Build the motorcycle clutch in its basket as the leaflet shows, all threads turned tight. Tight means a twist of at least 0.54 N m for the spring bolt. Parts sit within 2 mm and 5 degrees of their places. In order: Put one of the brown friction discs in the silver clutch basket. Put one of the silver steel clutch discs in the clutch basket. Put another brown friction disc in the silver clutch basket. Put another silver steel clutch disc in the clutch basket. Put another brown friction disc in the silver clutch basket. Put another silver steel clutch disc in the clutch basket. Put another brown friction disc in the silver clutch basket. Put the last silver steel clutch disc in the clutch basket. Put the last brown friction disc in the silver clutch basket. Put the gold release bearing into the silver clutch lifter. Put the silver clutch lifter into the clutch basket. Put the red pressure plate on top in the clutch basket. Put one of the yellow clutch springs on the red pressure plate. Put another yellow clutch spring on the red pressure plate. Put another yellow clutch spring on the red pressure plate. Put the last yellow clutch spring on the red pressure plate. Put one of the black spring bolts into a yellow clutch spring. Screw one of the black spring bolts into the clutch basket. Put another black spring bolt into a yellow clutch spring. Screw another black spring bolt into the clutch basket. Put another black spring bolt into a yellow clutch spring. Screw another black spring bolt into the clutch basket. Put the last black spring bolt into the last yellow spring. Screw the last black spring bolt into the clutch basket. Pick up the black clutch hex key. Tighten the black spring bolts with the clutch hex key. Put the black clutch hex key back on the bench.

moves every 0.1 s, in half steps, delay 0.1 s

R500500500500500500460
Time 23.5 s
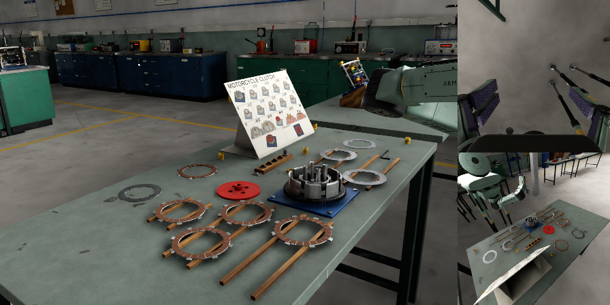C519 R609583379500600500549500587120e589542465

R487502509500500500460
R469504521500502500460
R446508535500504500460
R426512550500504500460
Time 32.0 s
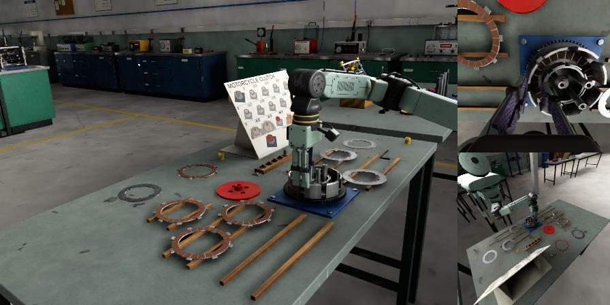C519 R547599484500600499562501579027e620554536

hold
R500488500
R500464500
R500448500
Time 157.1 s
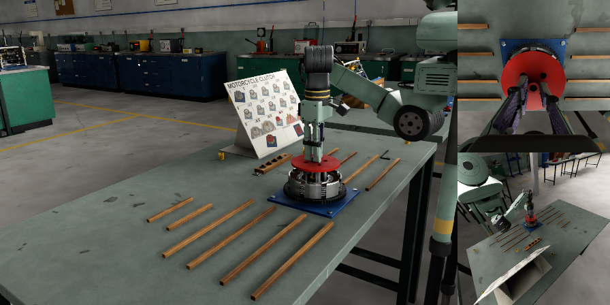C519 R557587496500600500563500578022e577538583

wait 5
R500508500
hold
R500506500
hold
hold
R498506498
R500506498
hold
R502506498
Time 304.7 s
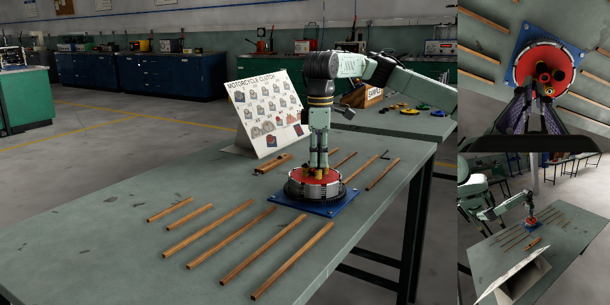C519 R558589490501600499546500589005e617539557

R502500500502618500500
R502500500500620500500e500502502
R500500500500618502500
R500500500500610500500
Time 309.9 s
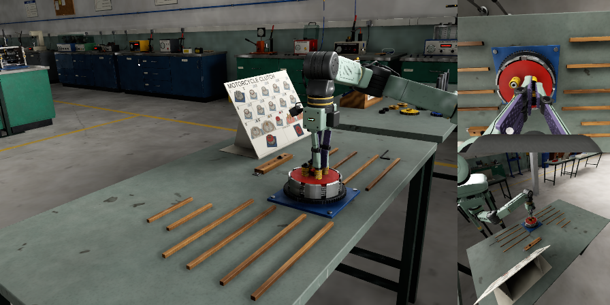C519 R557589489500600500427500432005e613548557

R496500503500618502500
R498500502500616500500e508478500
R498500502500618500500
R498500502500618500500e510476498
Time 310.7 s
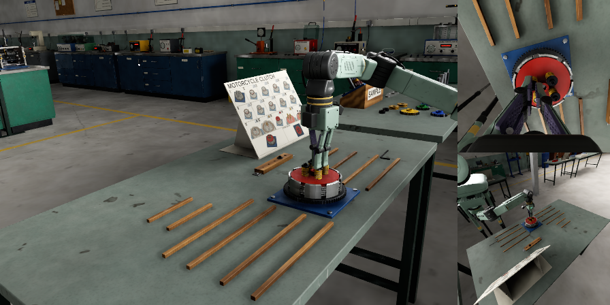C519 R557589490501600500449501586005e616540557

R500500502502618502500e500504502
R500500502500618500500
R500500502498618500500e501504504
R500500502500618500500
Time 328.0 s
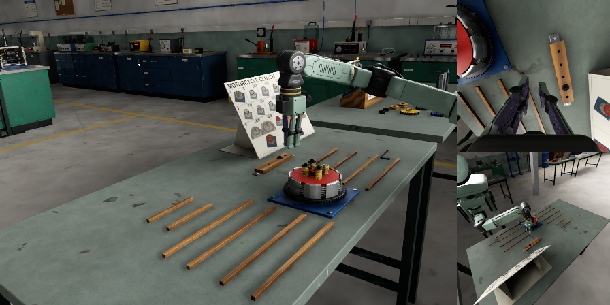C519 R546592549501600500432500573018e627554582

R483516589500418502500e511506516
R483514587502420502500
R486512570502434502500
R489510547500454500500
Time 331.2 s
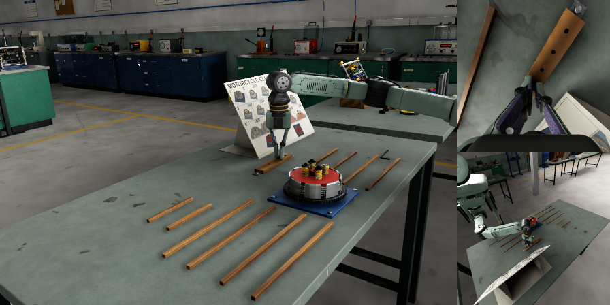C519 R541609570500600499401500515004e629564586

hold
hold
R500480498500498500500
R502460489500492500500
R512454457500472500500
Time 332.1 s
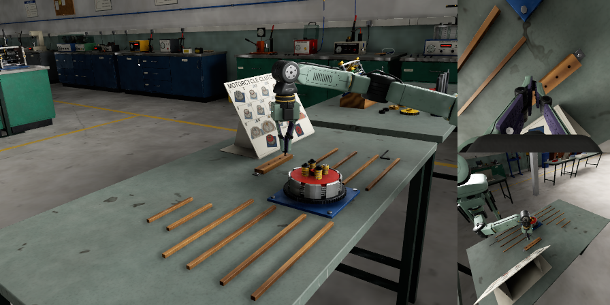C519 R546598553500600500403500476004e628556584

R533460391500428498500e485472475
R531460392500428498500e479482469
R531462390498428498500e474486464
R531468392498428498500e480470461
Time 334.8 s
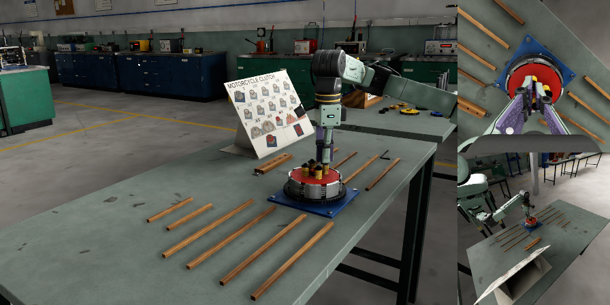C519 R563589496500600500493500400004e617549566

R498498500500614500500e510472500
R498498500498618500500
R498498500500620500500e510472498
R498498500500618500500
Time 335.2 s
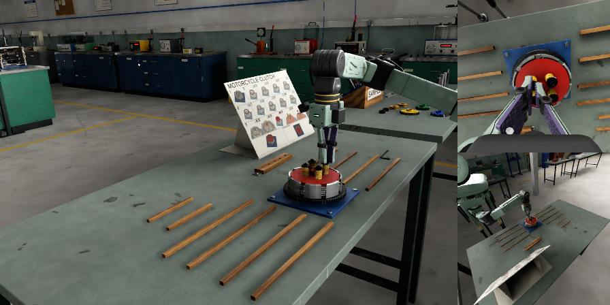C519 R563589497500600500413500451004e619542566

R498498502500616500500e512474498
R498498502500618502500e504492499
R498498502500620500500
R498498502500616500500e498502500
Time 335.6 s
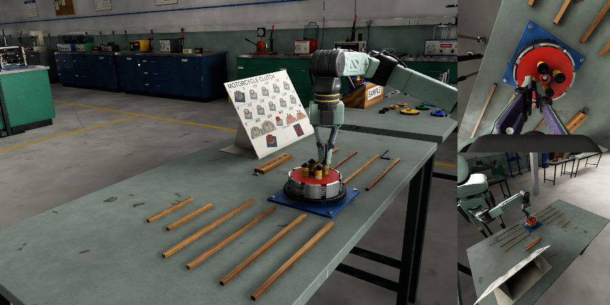C519 R563589497500600500403500526004e620540565

R498500502500616500500
R500500502500616502500e500500502
R500500502500620502500
R500500502500618500500
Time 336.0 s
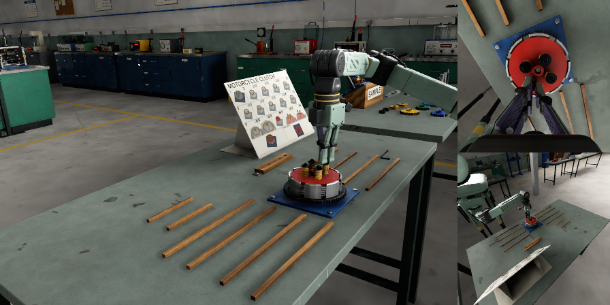C519 R563589497500600500469500595004e621540566

R500500502500620500500e498504500
R500500502500618500500
R500500500500616500500e498504500
R502500500500616500500
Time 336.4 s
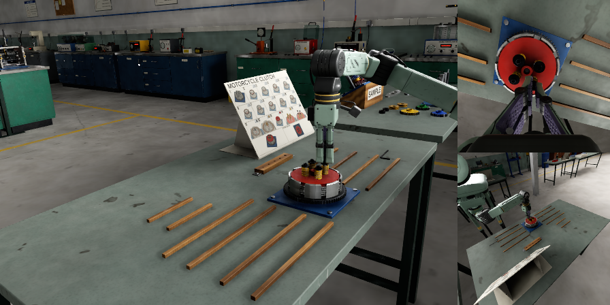C519 R564589497500600500546500589004e621540566

R502500500500616500500e500500500
R502500500500618500500e498506500
R500500500500618500500
R500500498500610500512
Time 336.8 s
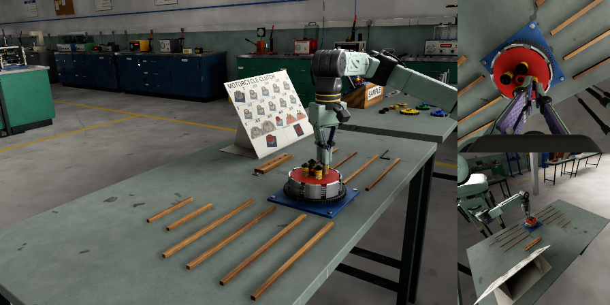C519 R564589497500600500598500521004e621540566

R500500500500568500500
hold
hold
R500498500500492500500e502494498
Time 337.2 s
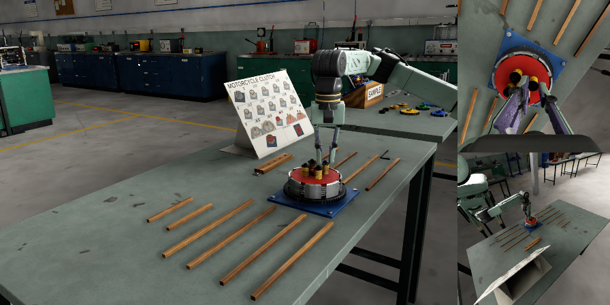C519 R564589497500600500598500480018e622538566

R500496500500450500500e496506499
R500496500500406500500
R500498502500386500500e488528502
R498500502500380500500
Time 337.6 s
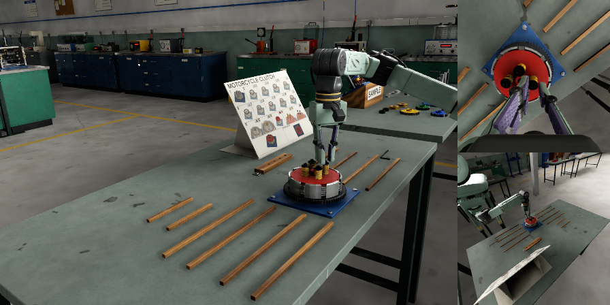C519 R564588497500600499596500527018e621540566

R498500502502384500500e488528500
R498502500502382500500
R498500500500382500500e492520500
R498500500500382500500
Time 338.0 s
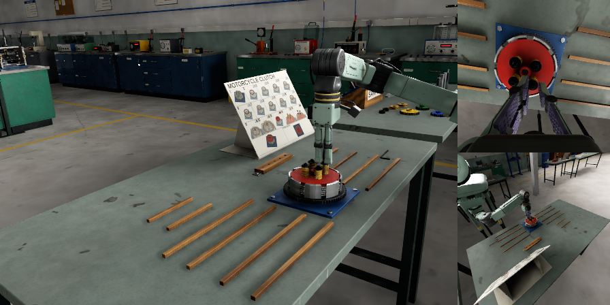C519 R564588497500600500540500592018e618547566

R498500500500380500500e493516497
R498500498500380500500e500498498
R498500498500382500500e499494496
R498500498500382500500
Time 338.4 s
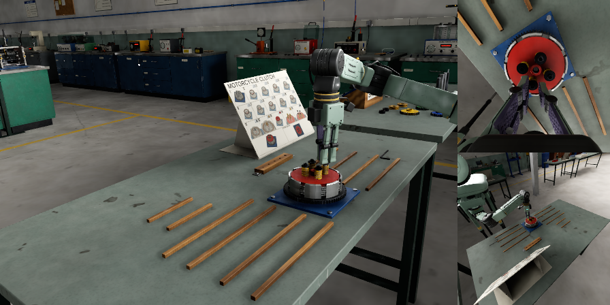C519 R563588497500600500444500583018e617549566

R498500498500380500500e502494498
R500500498500380500500e504488499
R500498498500382502500
R499500496500384500500e498504498
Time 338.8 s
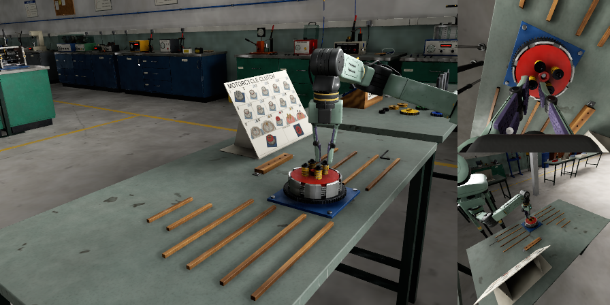C519 R563588497500600500402500517018e617548566

R500502498500382500500e504490501
R502500500500382500500
R502500500500382500500e500504502
R502500498500384500500e504488501
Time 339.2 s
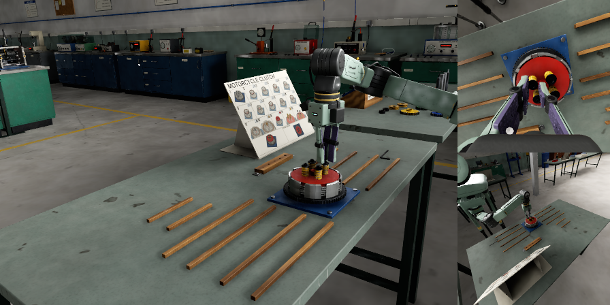C519 R563588496500600500424500435018e616550566

R504500499500380500500e503498504
R502500500500380500500e498506500
R500502500500384500500e502496502
R502502500500392500500e503498504
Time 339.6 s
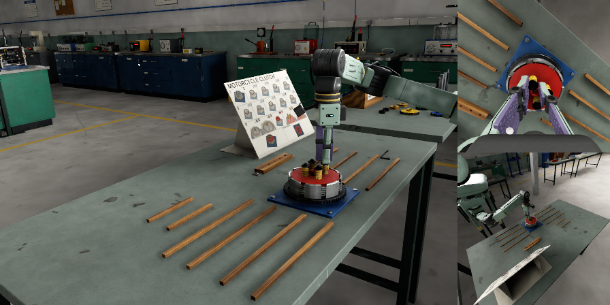C519 R563588496500600500515500401018e617549566

R502500500500432500500
R500500500500474500489
R500500500
hold
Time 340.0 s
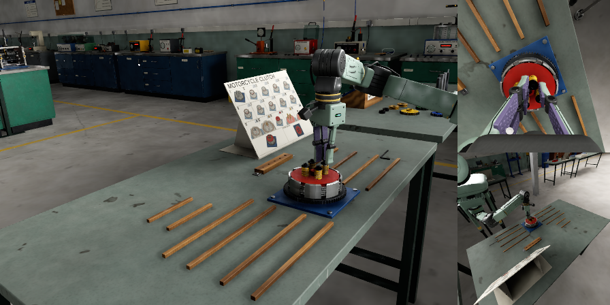C519 R564588496500600500545500410014e617549566

hold
hold
hold
R500500500500508500500
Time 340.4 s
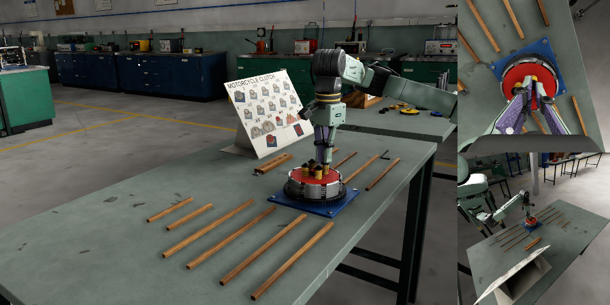C519 R564588496500600500544500410005e617549566

R500500498500550500500e504490501
R498502498500594500500
R498502498500612500500e508478498
R498502498500618500500e512470500
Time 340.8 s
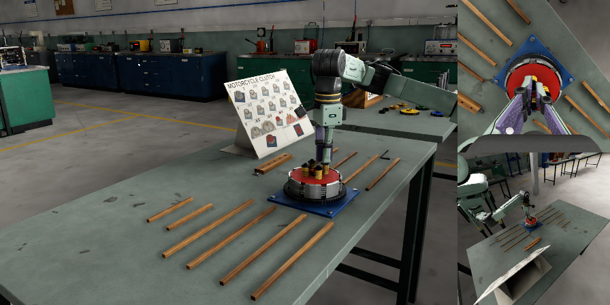C519 R563588496500600500499500400005e617548566

R498502500500620500500
R498502500500616500500e510474498
R498502500500620500500
R496502503500620500500
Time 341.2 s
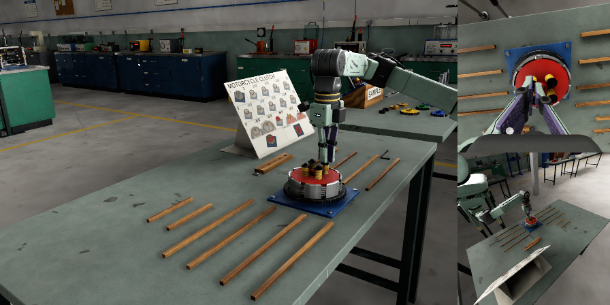C519 R563588496500600500421500438000e619542565

R497504505500620500500e502496500
R499504504500618500500
R499504504500620500500e499508504
R499506504500618500500
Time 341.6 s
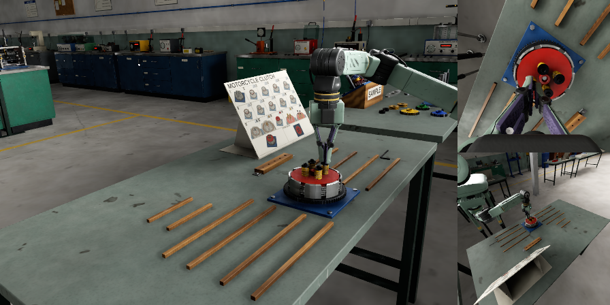C519 R563588497500600500406500535003e620540565

R501506504500618500500e501504504
R503506504500618500500
R502506502500596498500
R502506502500548498500
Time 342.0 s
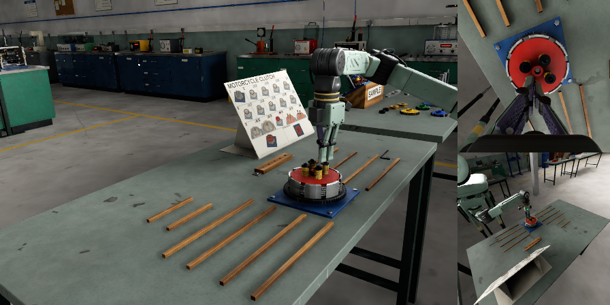C519 R563588497500600500462500592000e621539566

hold
hold
R500500500500500500500
hold
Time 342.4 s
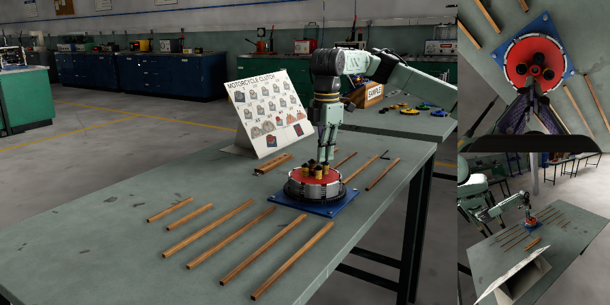C519 R563588497500600500468500595000e621538566

hold
hold
hold
R500492500500484500514
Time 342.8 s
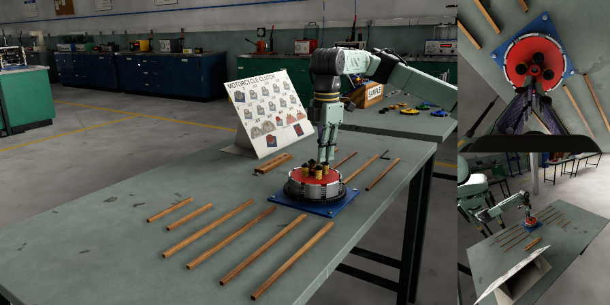C519 R563588497500600500468500595004e621538566

R500484498500464500500
R500484498500442500500e496508499
R500492500500426500500e494512499
R500498500500420500500e492516500
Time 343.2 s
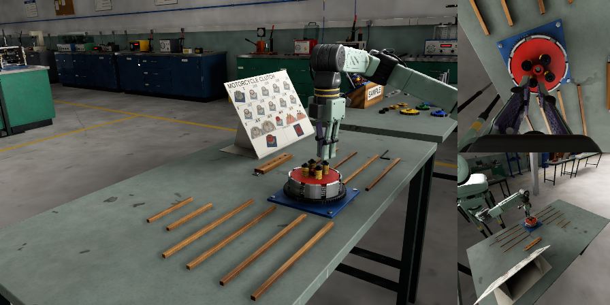C519 R563585497500600500439500579018e621539565

R500500500502418500500
R500498498500418500500
R502498498500418500500e491516498
R500498498500416500500
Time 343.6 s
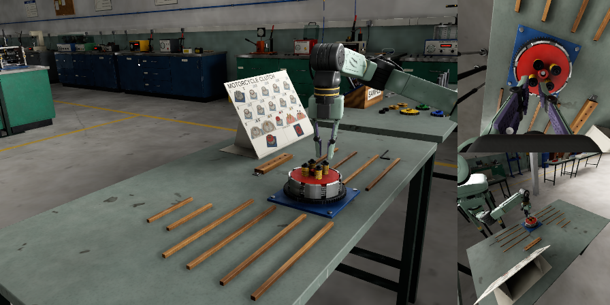C519 R563585497500600500402500521018e618545565

R500498498500416500500e493512497
R500498498500418500500
R502498500500418500500
R502498500502416500500e495510497
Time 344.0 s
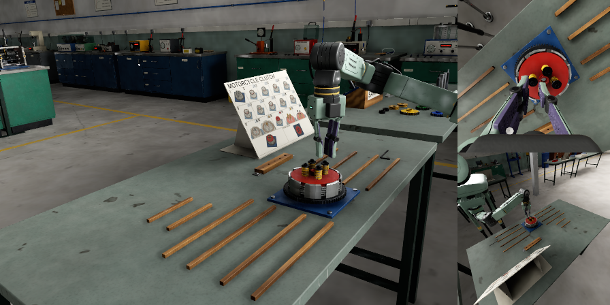C519 R563584497500600500406500467018e617547565

R500498498500416500500e504486497
R500498498500418500500e506484499
R500498500500420500500
R500498500500418500500
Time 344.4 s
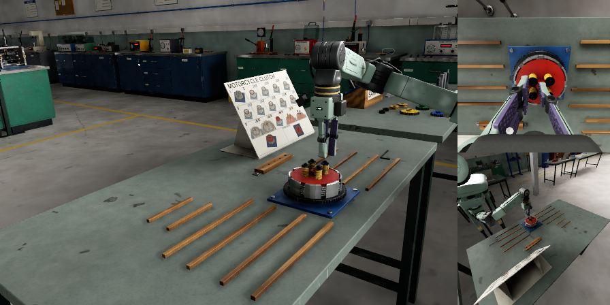C519 R563584496500600500443501418018e617546565

R500498498500420500500e500498500
R502498498500434500500e509478502
R502498500500448500500
R500500500500472500500
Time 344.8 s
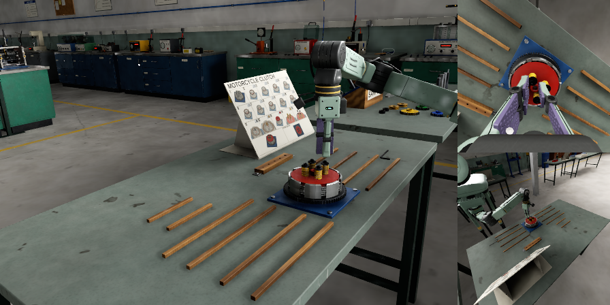C519 R563583496500600500495500400018e617546564

hold
R500500500
R500500500500500500500
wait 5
R500504500
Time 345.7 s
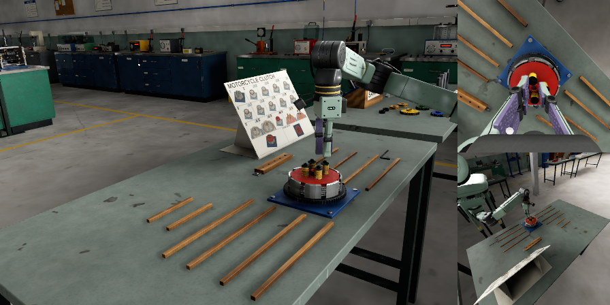C519 R563583496500600501502501400018e617547564

R502520500498500500500
R502536502e503514514
R500528502
R500508500500500500489
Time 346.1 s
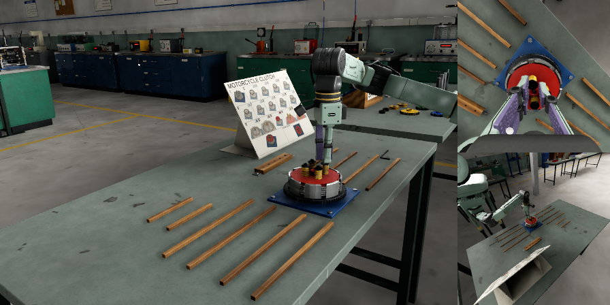C519 R563589496500600500502500400018e617549566

hold
hold
hold
hold
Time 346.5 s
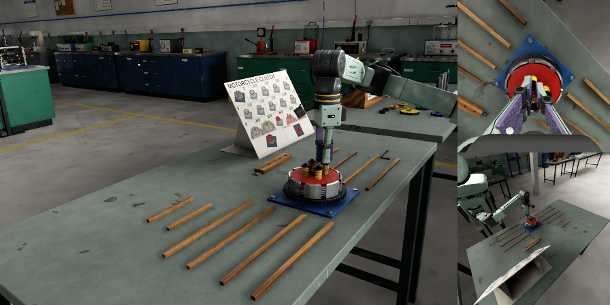C519 R563589496500600500502500400006e617549566

hold
R500500498500508500500
R500500498500546500500
R498500498498586500500e509482502
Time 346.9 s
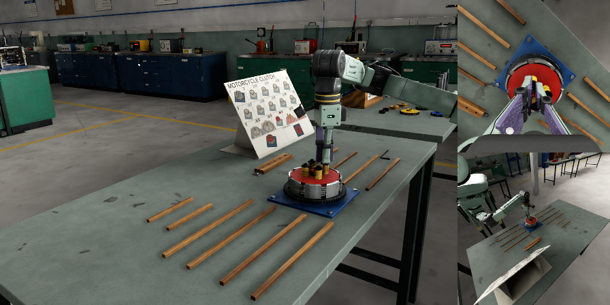C519 R563589496500600500487500401005e617548566

R498500500498604500500
R498500500500612500500e510474498
R498500500500610500500
R498500500500610500500e510472498
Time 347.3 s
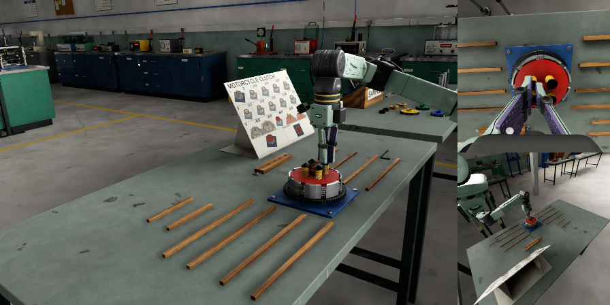C519 R563589497500600500420500440005e619543566

R498500500500610500500
R498500500500610500500
R498500502500610500500e502498500
R498500502500610500500
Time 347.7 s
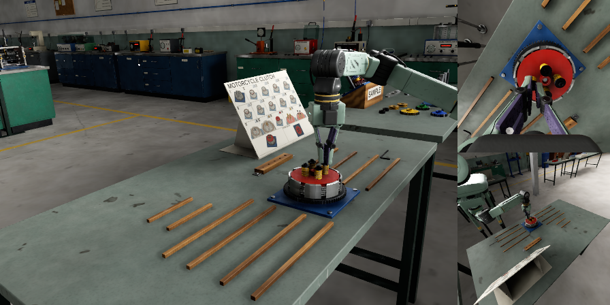C519 R563589497500600500400500508005e620540566

R498500502500608500500e498506502
R498500502500608500500
R500500502500610500500
R500500502500610502500e500502502
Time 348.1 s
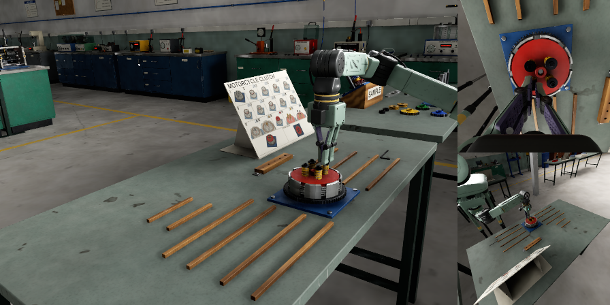C519 R563589497500600500447500584005e621539566

R500500502500608502500
R500500502500610500500e500502500
R500500502500608500500
R502500502500610500500e502498502
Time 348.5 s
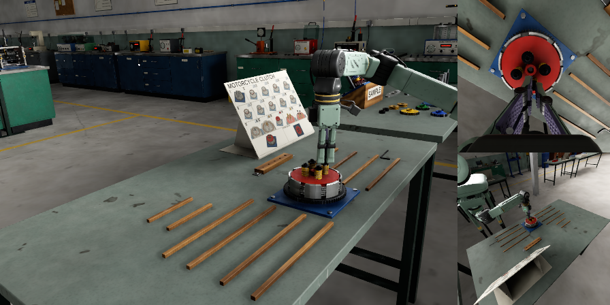C519 R564589497500600500525500597005e621539566

R502500502500610500500e496510503
R502500500500608500500
R502500500500606500500e500498500
R502500500500608500500e498502500
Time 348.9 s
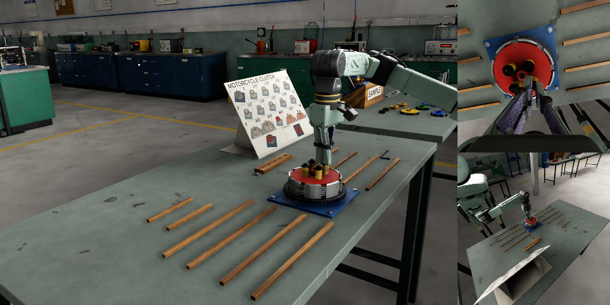C519 R564589497500600500588500548005e621540566

R502500500500610500500
R502500500500602500512e507478494
R500500500500564500500
R500500500500524500500
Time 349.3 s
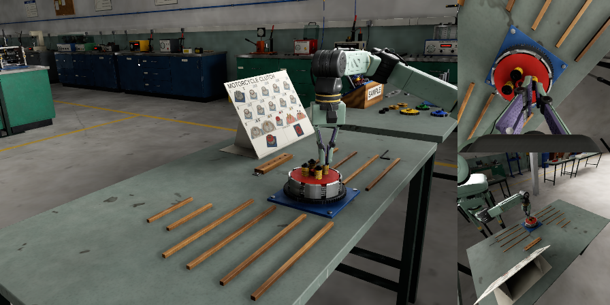C519 R564589497500600500598500482010e622537566

hold
hold
hold
R500500500500492500500
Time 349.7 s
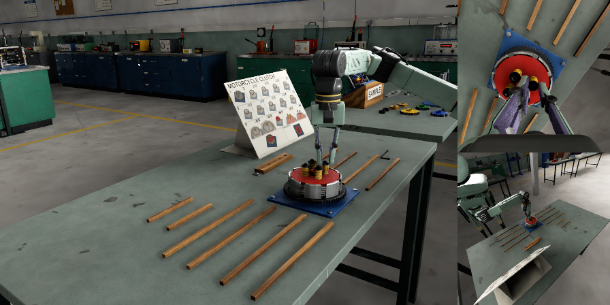C519 R564589497500600500598500480018e622537566

R500498500500450500500
R500498502500406500500e491524504
R500500502500386498500
R498500502500380500500e488528500
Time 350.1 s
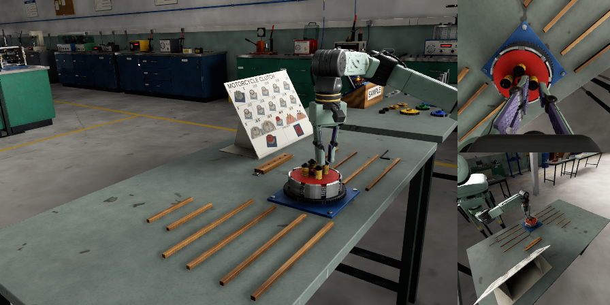C519 R564589497500600500596500527018e621540566

R498500502500382500500
R498500502502382500500e490524500
R498500500500382500500
R498500498500382500500e491522498
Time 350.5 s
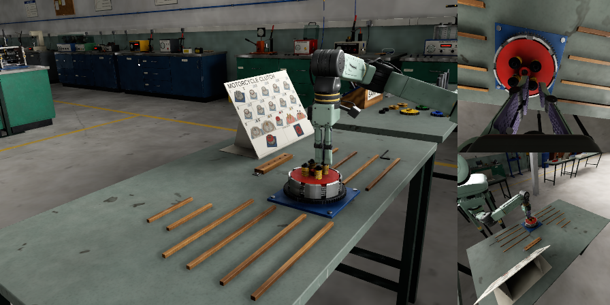C519 R564588497501600500538500592018e618546567

R498502500500384500500e496514499
R498500498500382502500e502492498
R498500498500382502500e500494498
R500500498500382500500
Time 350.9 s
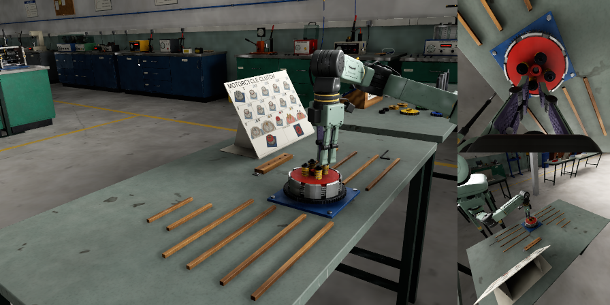C519 R563588497500600500443500582018e617549566

R500500498500380500500e500500500
R498500498500382500500e504488499
R500498498500384500500
R500500498500380500500e500502500
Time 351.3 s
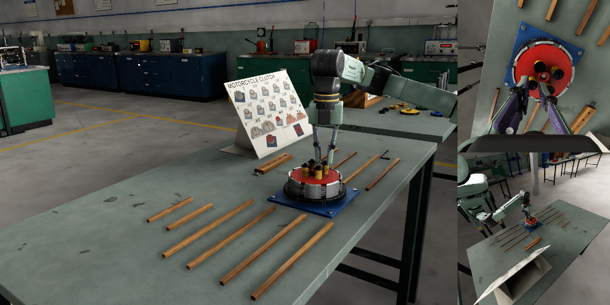C519 R563588497500600500400500507018e617550566

R500502498500380500500e504488499
R502500498500382502500
R502500498500382500500e496512501
R502500498500382500500e502492500
